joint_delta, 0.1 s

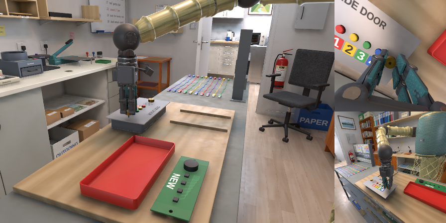R joints 93 6 66 74 100 68 -150, 806 152 101, 0 0 -100, -58 81 0, 22. Torso joints 743. Camera 235 671 367, 57 -74 -34, -78 -62 3

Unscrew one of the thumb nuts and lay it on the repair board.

R502500500501502500522497
